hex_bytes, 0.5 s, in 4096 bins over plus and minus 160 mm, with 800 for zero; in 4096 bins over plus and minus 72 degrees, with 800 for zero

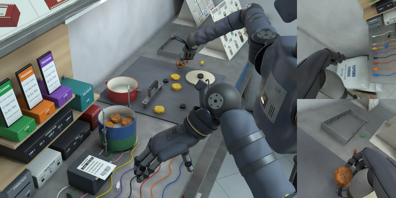R 188 917 1696, -25 97 5, 22 0 98, 29, tips 15 16 124, 15 76 125, 6 44 69, -10 41 61, -22 40 55. L 49 598 598, 0 100 0, 100 0 9, 96, tips 15 12 123, 21 -106 124, 4 -106 125, -13 -107 122, -28 -104 102. Base. Camera 973, 1 56 83, 100 -2 0

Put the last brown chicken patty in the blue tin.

82B7FF760800800800DAF800800800800800800800800800800800800800800800800800800800800800000800800800800800800800800800800800800800800800800800800
